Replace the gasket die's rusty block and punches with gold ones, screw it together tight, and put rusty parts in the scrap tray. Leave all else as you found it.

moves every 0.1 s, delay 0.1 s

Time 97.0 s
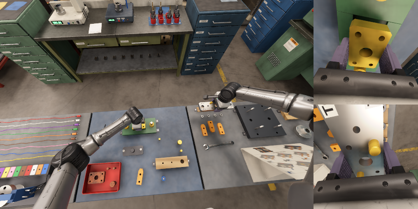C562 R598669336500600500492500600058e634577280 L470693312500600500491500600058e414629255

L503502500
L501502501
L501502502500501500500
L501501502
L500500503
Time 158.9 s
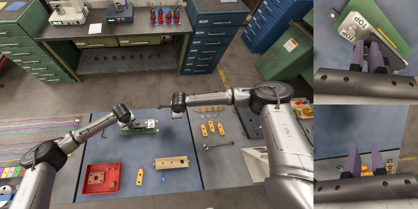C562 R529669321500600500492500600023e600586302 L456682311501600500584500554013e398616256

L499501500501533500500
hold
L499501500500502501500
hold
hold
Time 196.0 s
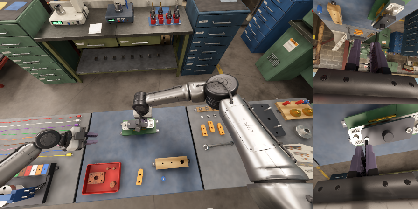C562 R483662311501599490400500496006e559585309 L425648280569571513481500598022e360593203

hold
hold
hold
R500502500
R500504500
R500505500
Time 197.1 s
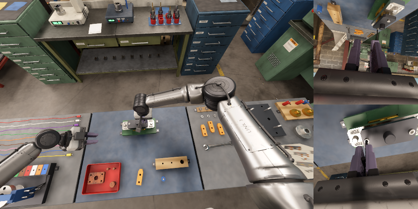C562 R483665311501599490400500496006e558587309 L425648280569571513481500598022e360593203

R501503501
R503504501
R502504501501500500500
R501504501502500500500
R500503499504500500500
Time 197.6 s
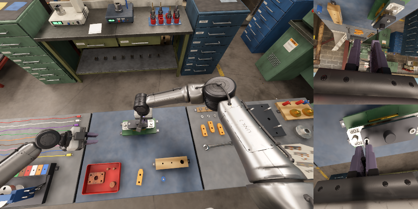C562 R483665312500599490400500496006e558588309 L425648280569571513481500598022e360593203

R500503497506500500500
R500503496507500500500
R500503496506500500500
hold
hold
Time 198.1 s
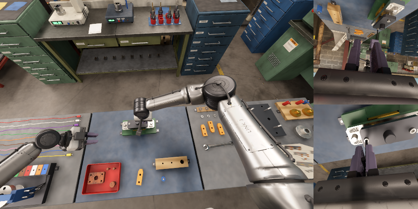C562 R483666310500600500400500497006e558586309 L425648280569571513481500598022e360593203

R500501499
hold
R500501499500501500500
R500502499500506500500e499499500
R499503500500512500500
R499502500499516500500
R499501500499516500500
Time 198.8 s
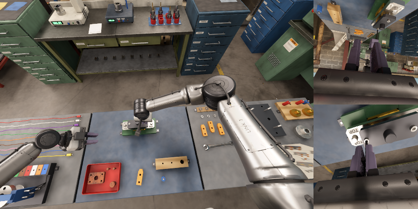C562 R483667310500600500400500505006e557587309 L425648280569571513481500598022e360593203

R499501500500517500500
R499501500500516500500
R499501501499511500500
hold
hold
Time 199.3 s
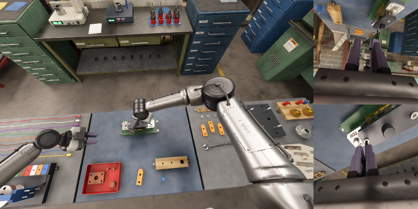C562 R482667310500600501405500530006e557588309 L425648280569571513481500598022e360593203

hold
R501502500499498500500
R501502500500495500500
hold
R500503501500499500500
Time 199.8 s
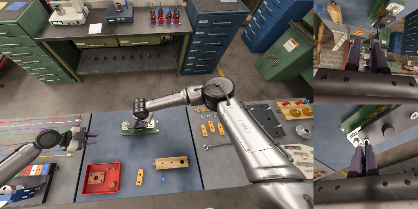C562 R482667310500600500404500527006e558588309 L425648280569571513481500598022e360593203

R500503501499507500500
R499503501500515500500e497500500
R499503501500518500500
R500503501500516500500
R500503501
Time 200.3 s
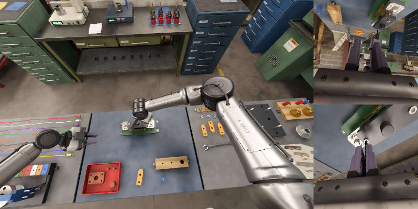C562 R482666310500600500409500541006e557588309 L425648280569571513481500598022e360593203

R501503501500504500500
hold
hold
R500503501499508500500
R500503501499515500500
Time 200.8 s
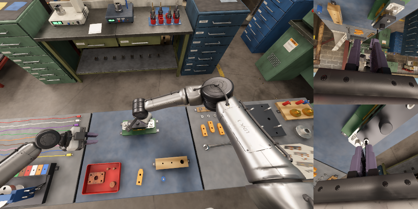C562 R482666311500600501412500548006e557588308 L425648280569571513481500598022e360593203

R500503502500518500500
R500503502500518501500
R500503502500518501500
R500502502500518500500
R500502502499519500500
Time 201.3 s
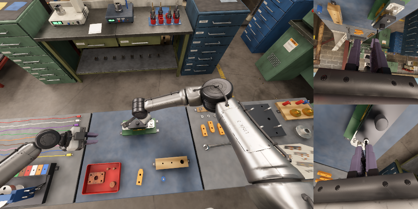C562 R481666311500600501428500569006e557590308 L425648280569571513481500598022e360593203

R500502502499518500500
R501502501500512501500
R501502501
hold
R501502501499502500500
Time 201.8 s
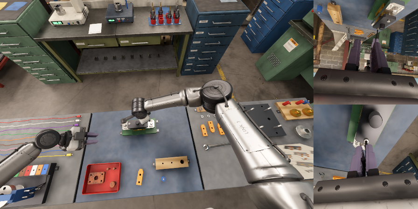C562 R481666311500600501444499583006e557591308 L425648280569571513481500598022e360593203

hold
hold
R501502501500510500500
R500502502500518500500
R500502502499522500500e500502499
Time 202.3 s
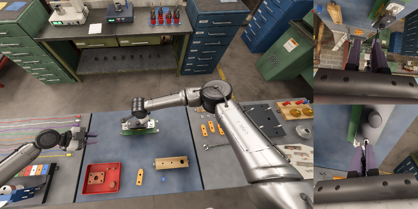C562 R481666312500600501447500585006e557591308 L425648280569571513481500598022e360593203

R500502503499522501500
R501502502500522501500
R501502502500521500500
R501502502499515500500
hold
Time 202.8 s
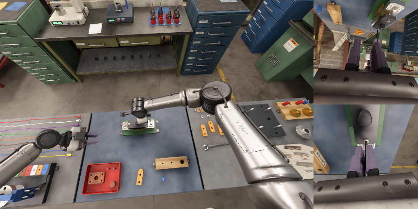C562 R480667312500600501479499598006e557592307 L425648280569571513481500598022e360593203

hold
R501502500499495500500
R502501499499489500500
R502501500500492500500
hold
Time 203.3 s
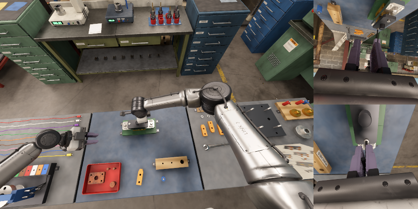C562 R480667312500600500476500597006e557593307 L425648280569571513481500598022e360593203

R501501500500499500500
hold
hold
R501499500
R501495501
R501490501
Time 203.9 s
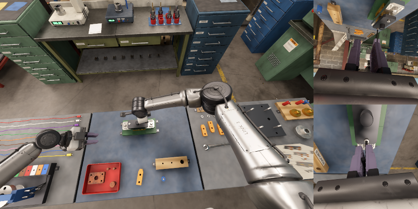C562 R480667312499600500473500596006e557593307 L425648280569571513481500598022e360593203

R501486501
R500479499500503501500
R500472497499508503500e509483505 L501500500
R501473493497520509500 L509500502
R502479488494533515500 L520500504
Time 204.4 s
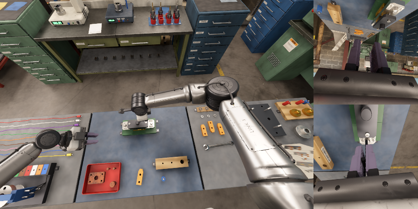C562 R481656312496600499481500598006e560587309 L425648280569571513481500598022e360593203

R504487484490540517500 L533501506
R504492484487541517500 L541501507
R503495485484540517500 L546500509
R503497485482539517500 L549499510
R504497484479538516500e534525484 L550500510
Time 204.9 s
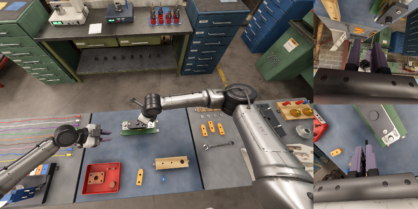C562 R482650304464593492546525585006e578594306 L444648284569571513481500598022e364601211

R504497484476537515500e532524482 L549500510
R503496485475534514500e531525480 L546500509
R503496486475530513500e526524480 L542500508
R502497489479523510500 L532500506
R502498493485515507500 L521499504
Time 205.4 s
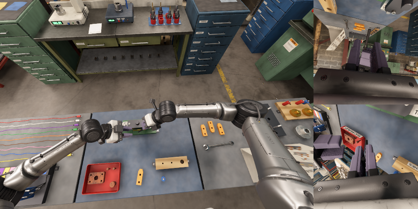C562 R484648296436576487571565527006e594607297 L468648289569571513481500598022e374612227

R500499497492508504500 L509500502
hold
R500500500500500500500
hold
L501500501
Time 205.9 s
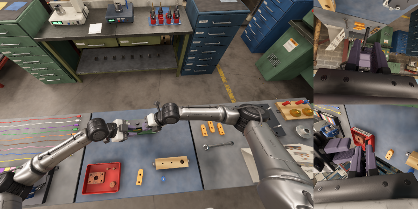C562 R484648295431571486570570513006e597611293 L472648289569571513481500598022e377614231

L505504501
L509509502
L512512502
L512512502
L511511502
